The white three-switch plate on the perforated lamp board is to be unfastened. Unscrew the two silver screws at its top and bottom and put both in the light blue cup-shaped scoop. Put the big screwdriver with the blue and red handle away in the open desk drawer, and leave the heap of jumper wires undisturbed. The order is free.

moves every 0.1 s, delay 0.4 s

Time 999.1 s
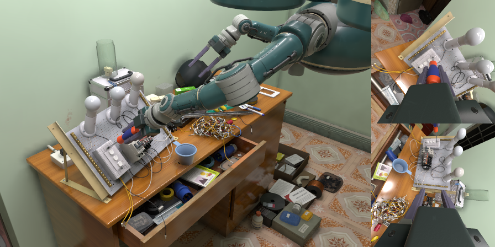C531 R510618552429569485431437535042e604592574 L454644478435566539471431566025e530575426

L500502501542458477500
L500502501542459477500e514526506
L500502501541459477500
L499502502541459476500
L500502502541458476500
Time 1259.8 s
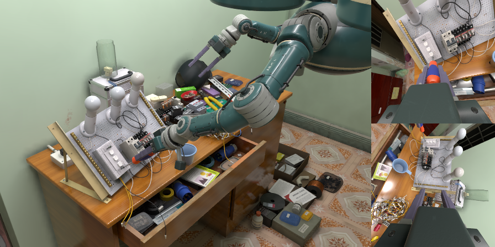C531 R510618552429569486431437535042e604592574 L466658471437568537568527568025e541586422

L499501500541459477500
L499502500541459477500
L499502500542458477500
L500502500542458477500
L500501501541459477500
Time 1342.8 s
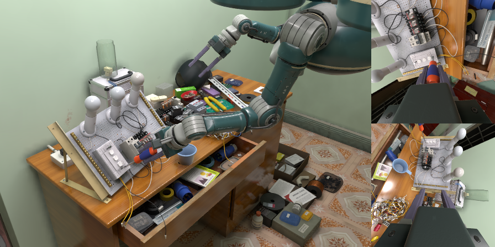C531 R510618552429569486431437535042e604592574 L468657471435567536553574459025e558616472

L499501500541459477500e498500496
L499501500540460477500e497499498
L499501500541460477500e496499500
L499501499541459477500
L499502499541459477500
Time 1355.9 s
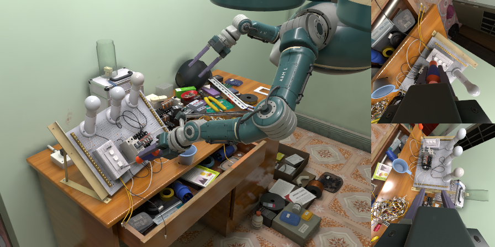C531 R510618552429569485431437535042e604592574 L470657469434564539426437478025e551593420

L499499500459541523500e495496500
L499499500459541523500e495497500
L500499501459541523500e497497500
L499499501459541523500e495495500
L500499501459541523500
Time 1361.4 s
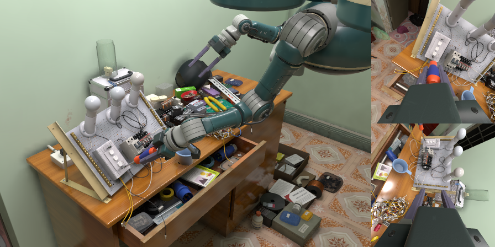C531 R510618552429569486431437535042e604592574 L468657470436566539506453588025e554614476

L501498499
L503496498496503502500
L503496498483517510500
L501497498469532518500
L500499499461539522500
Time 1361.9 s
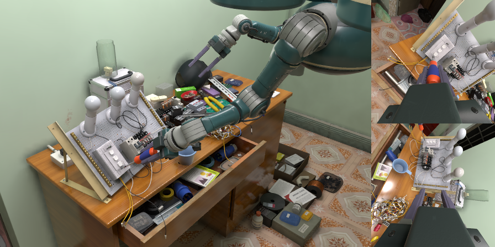C531 R510618552429569485431437535042e604592574 L468657470436566539488440579025e552612479

L500499500460540523500
L500499501459541523500
L500499500459541524500
L500499501460541523500
L501500501460541523500
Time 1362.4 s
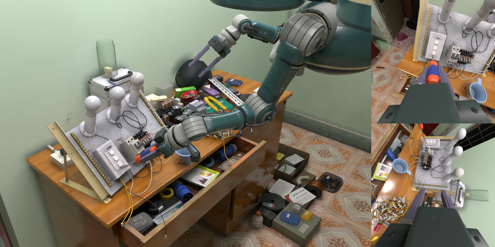C531 R510618552429569485431437535042e604592574 L469656469436567538536482591025e556615473

L500500501459541523500
L501500501460541523500
L501500500460540523500
L501500500460540523500
L501500500459541523500
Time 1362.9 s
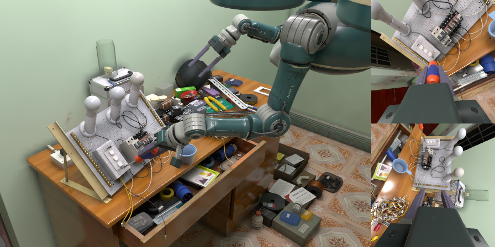C531 R510618552429569485431437535042e604592574 L469656470436567537577558528025e562617459

L500500500460541523500
L500501499460541523500
L501501499460541523500
L501500499459541523500
L500500499459541523500
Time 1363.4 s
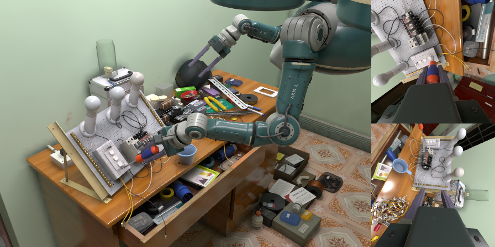C531 R510618552429569485431437535042e604592574 L470656470434566535532567433025e565614443

L500500499459541523500
L500500498460540522500
L500500499460540522500
L499500499460541522500
L499500499459541523500e485482492
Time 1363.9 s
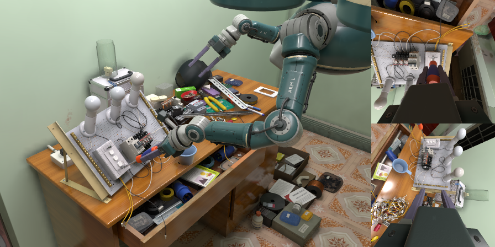C531 R510618552429569485431437535042e604592574 L470656470433564537453501412025e560605428

L499499499460541523500e492490496
L500500500460540522500e495494498
L499499499459540523500e495493498
L499499500459541523500e494494499
L499499500459541523500e494494499
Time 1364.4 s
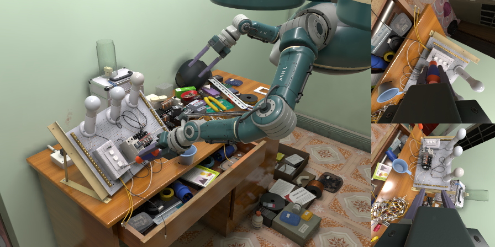C531 R510618552429569485431437535042e604592574 L470656469434564539427433488025e551592420

L499499500459541523500e495495499
L499499500459540523500e496496500
L500499501459540523500e497497500
L499499501459541523500e495495500
L500499501459541522500
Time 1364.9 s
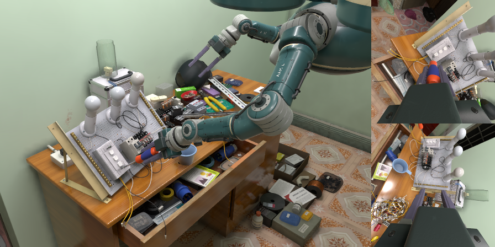C531 R510618552429569486431437535042e604592574 L469656469436565540483438576025e548589419

L500499501462538521500
L499500502476525514500
L498501502
hold
hold
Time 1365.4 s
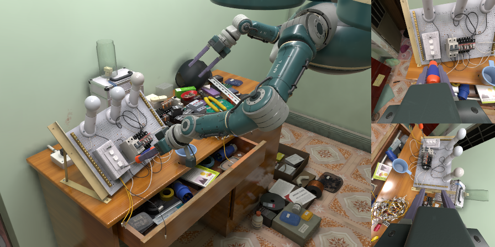C531 R510618552429569486431437535042e604592574 L469656469436567538558511580025e545586419

L500501499500500500500
hold
L500500500
L499500501
L498501501
L498502501
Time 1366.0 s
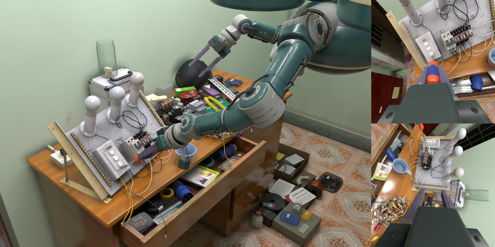C531 R510618552429569486431437535042e604592574 L469656470436567538568527568025e543584419

L498502501
hold
hold
hold
L499501500516484491500
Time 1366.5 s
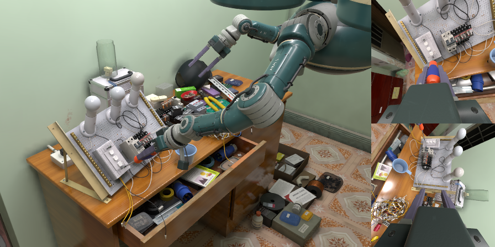C531 R510618552429569486431437535042e604592574 L468657470436567538568527568025e543585420

L499501500532467482500
L499501500540459477500
L499501500541459477500
L499502499541459477500
L499502500541458477500
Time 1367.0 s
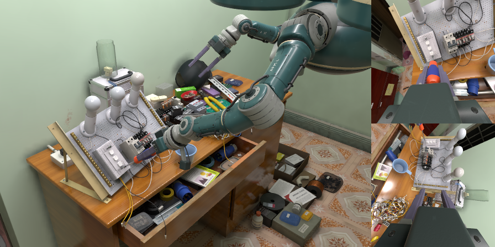C531 R510618552429569485431437535042e604592574 L468657470436567538560511580025e543585420

L500502500541458477500
L500502500541458477500
L500502500541459477500
L500502501541458477500
L500501501541458477500
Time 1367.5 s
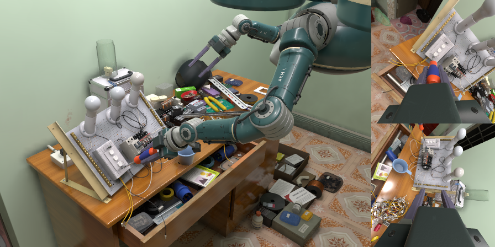C531 R510618552429569486431437535042e604592574 L468657470436566539484438577025e550594421

L500501501541459477500
L499501501541459477500e511521534
L500501501541459477500
L500501502541459478500
L499501502540459478500
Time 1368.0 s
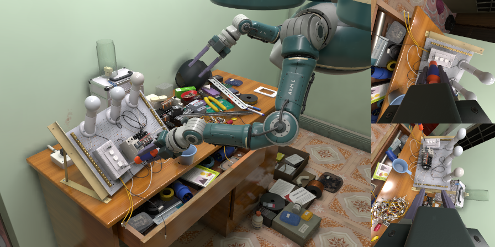C531 R510618552429569486431437535042e604592574 L469657470434564539427433488025e560607432

L499500502541459477500
L499500501541459477500
L498500501541459477500e493504536
L498500501540460477500
L498500501540459477500
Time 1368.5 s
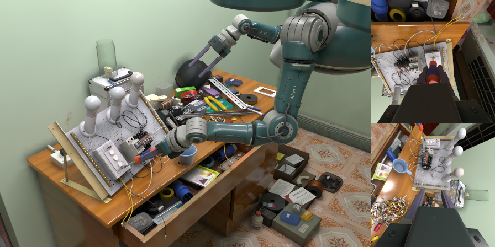C531 R510618552429569486431437535042e604592574 L469657470433565537453501412025e565616448

L498500501540459477500
L498500501540459477500e485493530
L498500500540459477500e487493523
L498501500541459477500e492496509
L498501500541459477500e497500498
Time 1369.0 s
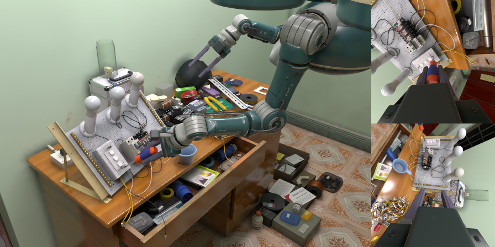C531 R510618552429569486431437535042e604592574 L469657471434566536532568434025e561617465

L498501500540459477500e498500496
L498501500540459477500e498500497
L498501500541459477500e498500497
L499501499541459477500e498500497
L499501499541459477500e497499499
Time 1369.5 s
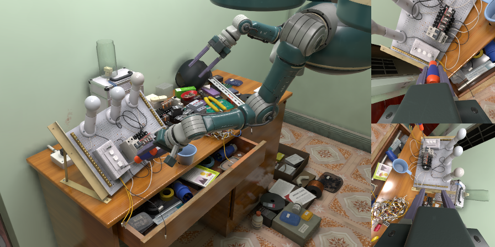C531 R510618552429569485431437535042e604592574 L469657470436567537577558529025e557615473

L499501499541459477500
L498501499540460477500
L499501500538462478500
L499501500524475486500
hold
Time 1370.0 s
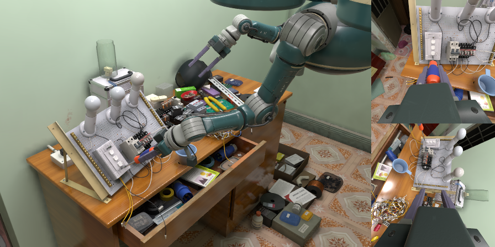C531 R510618552429569486431437535042e604592574 L469657470436566539537482591025e556615472

hold
L499501500500500500500
hold
hold
L501498499
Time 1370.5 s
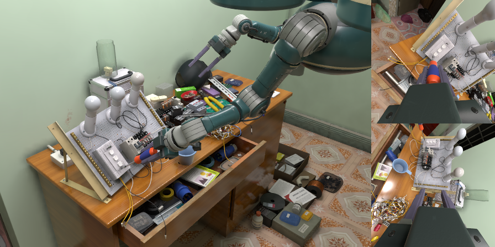C531 R510618552429569486431437535042e604592574 L469657470436566539488441579025e552612479

L503496498496503502500
L503496497483517510500
L501497498469532518500
L500499499460539522500
L500499500460540523500
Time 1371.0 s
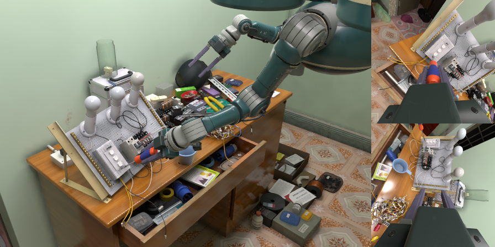C531 R510618552429569486431437535042e604592574 L469657470436566539488440579025e552612479

L500499501459541523500
L500499500459541523500
L500499501460541523500
L500500501460541523500
L501500501460541523500
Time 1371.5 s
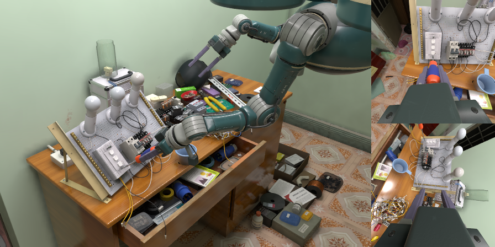C531 R510618552429569486431437535042e604592574 L470656469436567538551499586025e558616471

L501500501460541523500
L501500500459541524500
L500500500460541523500
L501500500460541523500
L501500500460540523500
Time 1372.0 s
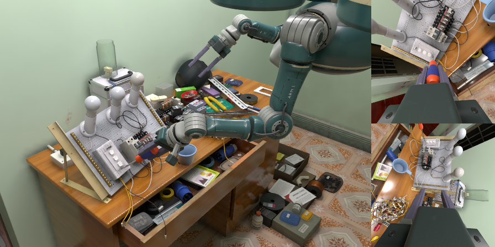C531 R510618552429569485431437535042e604592574 L470656470436568536574566508025e563617456

L501501500460540523500
L500501499460541523500
L500500498459541522500
L500500499459541522500
L500500500460541523500
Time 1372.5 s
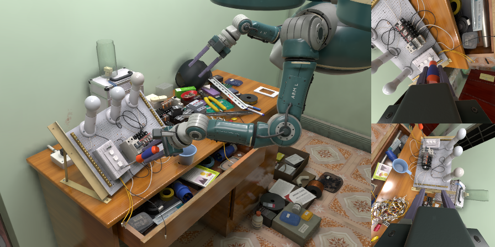C531 R510618552429569485431437535042e604592574 L470656470433566535516559421025e565613440

L500500498460541523500e481472477
L500500498460540523500
L499500499460540522500
L500500500460541522500e487484493
L499499499460541522500e492490496
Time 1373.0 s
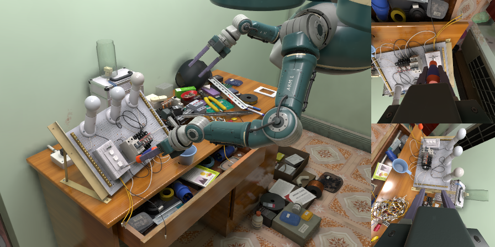C531 R510618552429569485431437535042e604592574 L470656470433564537441485421025e559602425

L499499499459541523500e494493498
L499499499460540523500e493493498
L499499500460540523500e494494498
L499499500459540523500e495495499
L499499500458541523500e495495500
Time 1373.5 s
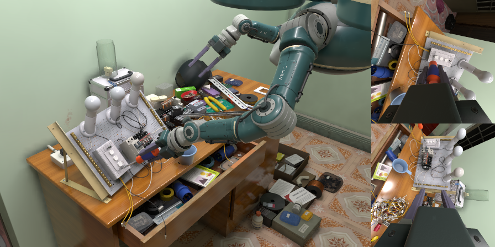C531 R510618552429569486431437535042e604592574 L470656469435565540432427508025e551592419

L499499500459541523500e496496500
L500499501459541523500e498498500
L500499501459541523500
L500499501459541523500
L499499501462538521500
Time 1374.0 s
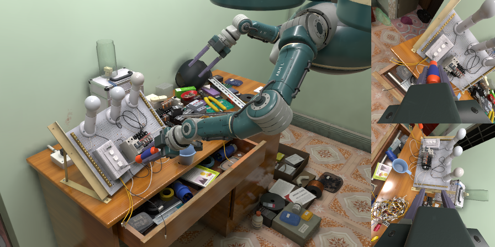C531 R510618552429569486431437535042e604592574 L469656469436566539499449586025e548589419

L499500502476525513500
L498501501491510505500
hold
L500501500
hold
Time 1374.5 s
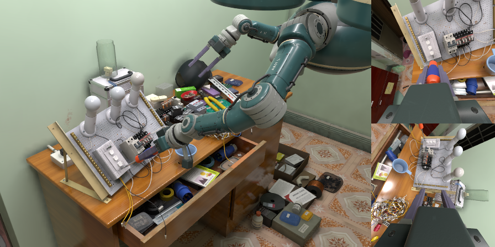C531 R510618552429569486431437535042e604592574 L469656470436567537566523571025e544584419

hold
hold
L498501501
L497501501
L497502501
hold
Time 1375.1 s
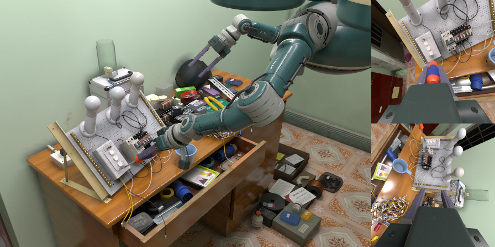C531 R510618552429569486431437535042e604592574 L469656470436567538568527568025e543583419

L499501501
hold
hold
hold
L499501500516484491500
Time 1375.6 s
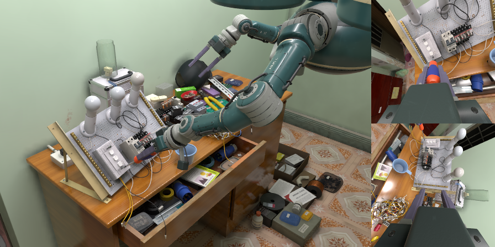C531 R510618552429569486431437535042e604592574 L468657470436567538568526568025e542584420

L499501500532467482500e512515501
L499501500540459478500
L499502500541458477500
L499502499542458477500
L499502499541458477500
L500502500541458477500
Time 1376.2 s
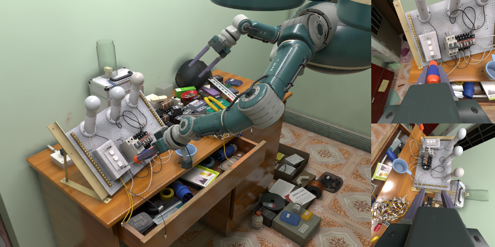C531 R510618552429569485431437535042e604592574 L468657470437567538554503584025e544586420

L500502500542458477500
L500501501542458477500
L500501501541458477500
L500501501541458477500
L500501501542459477500
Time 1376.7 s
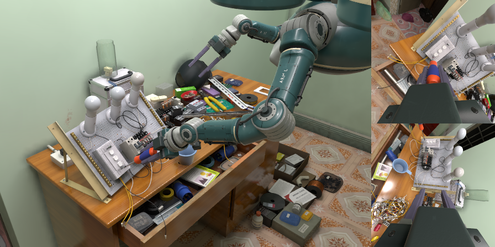C531 R510618552429569486431437535042e604592574 L468657470436565539477434571025e553597423

L500501501541459477500
L500501501541459477500
L499500501541459477500
L499500501540459478500e502513537
L499500502540459477500
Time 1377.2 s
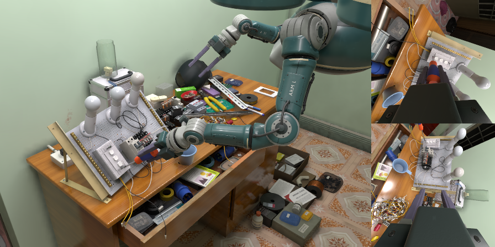C531 R510618552429569486431437535042e604592574 L469657470434564539426437478025e562609435

L499500502540459477500
L499500501541459477500
L499500501541459477500
L498500501540459478500e489498533
L498499500540459477500
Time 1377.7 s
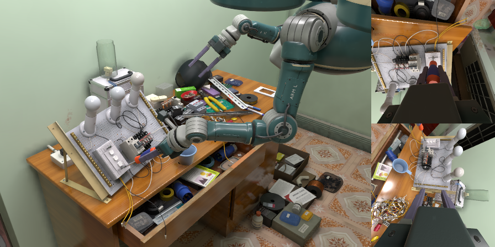C531 R510618552429569486431437535042e604592574 L469657470433565537460510409025e564617452

L498500500541459477500
L498500500541459477500
L499500500541459477500e492497510
L498500500541459476500e497500499
L498500499540459477500e498501494
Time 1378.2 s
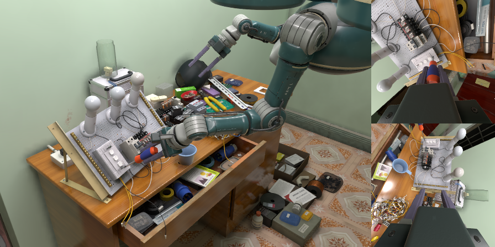C531 R510618552429569486431437535042e604592574 L469657471434566536539571441025e560617468

L499500499540459477500e498500496
L499501499540459477500e498500496
L499501499541459477500e497499498
L499501499541459477500e497499499
L499501499541459476500
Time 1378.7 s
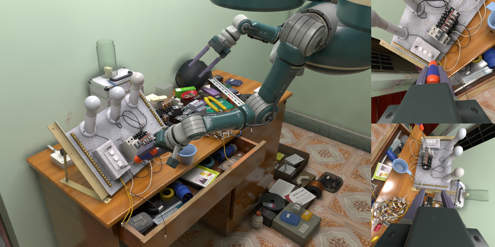C531 R510618552429569485431437535042e604592574 L468657470436567537576552538025e557615473

L499501499541459476500
L500501500538461478500
L500501500525474486500
hold
hold
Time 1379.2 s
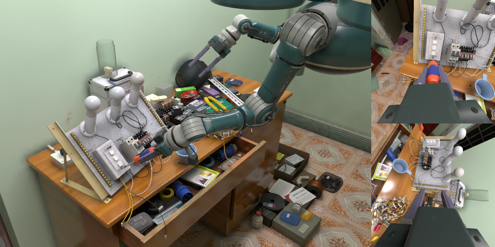C531 R510618552429569486431437535042e604592574 L468657470436566539530475592025e555615473

hold
R501498495500496501497 L502498499
R503496488500492502500 L505495498500500500500
R506494478500486504500 L512488496501501500500
R507493469500481506500 L519482496502503501500
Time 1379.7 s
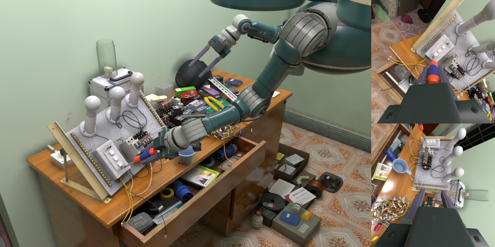C531 R510618552429569486431437535042e604592574 L468657470435565539488441580025e552612479

R509492466500478507500 L528478503505508504500
R509491467499479507500 L534476514508514506500
R508493474499483505500 L538476527511520509500
R505495482500489503500 L538476536513524511500
R502497491500494502500 L537475543515526512500e517506493
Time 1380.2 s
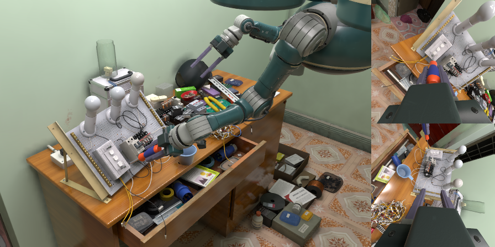C531 R512616543430566473429433522039e605592574 L473653468436565541490440579025e555613479

L533474545515527512500e518506487
R500500500 L530473547515527512500e516505483
L527472549515527512500e512504482
L523472550516526512500e504503484
L520472550516526512500e496502485
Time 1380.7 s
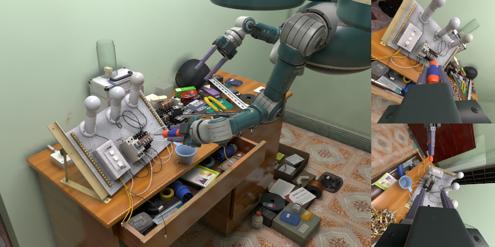C531 R515613532434560455431427504039e605593574 L492640482447545572525427564025e564616477

L515473548514524511500e488500486
L511476543512521510500e483498488
L508481534510517507500e482497491
L505487523507511505500
L502494511503505502500
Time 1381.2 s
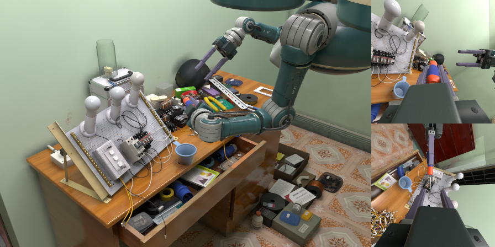C531 R515613532434560455432427504039e605593574 L505626507481514597562425523025e568618470

hold
hold
R497503498 L499500500
R493506496
R489509493
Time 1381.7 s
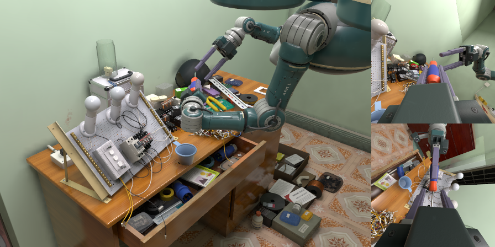C531 R515613532434560455432427504039e606593574 L509618522506499600572431495025e561617467

R488510492500499499500
R490509493
R493506496
hold
hold
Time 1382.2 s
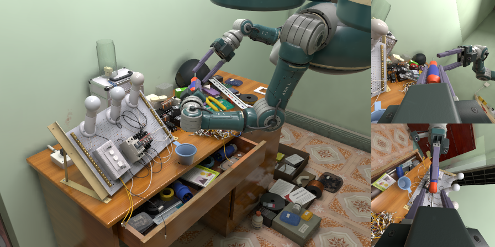C531 R512615530434560454431427504039e604593572 L509618522506499600572431495025e561617467

hold
R500500500500500500461
hold
hold
hold
